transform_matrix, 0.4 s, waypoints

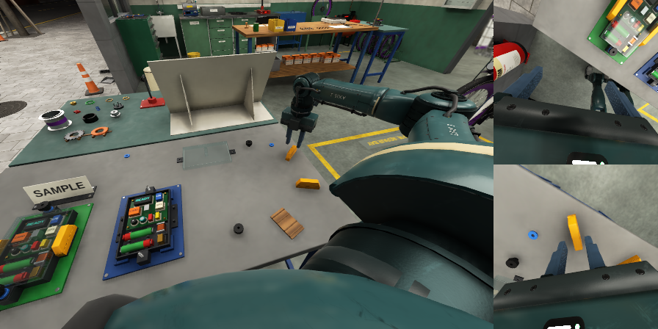R 431 -518 64, -1 1 -100, -94 -35 0, 32. L 421 416 237, 0 0 -100, 0 -100 0, 110. Base. Head -37 44. Camera 95 -49 479, 58 -43 -69, -60 -80 0
right matrix: 0.354 -0.935 -0.006 0.431 -0.935 -0.354 0.009 -0.518 -0.010 0.003 -1.000 0.064; gripper: 0.032
left matrix: 1.000 0.000 0.000 0.421 0.000 -1.000 -0.001 0.416 0.000 0.001 -1.000 0.237; gripper: 0.110
base: 0.000 0.000 0.000
head: -0.640 0.768

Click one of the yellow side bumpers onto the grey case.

right matrix: 0.356 -0.935 -0.005 0.430 -0.935 -0.356 0.006 -0.516 -0.008 0.003 -1.000 0.033
left matrix: 1.000 0.000 0.000 0.421 0.000 -1.000 0.000 0.416 0.000 0.000 -1.000 0.237
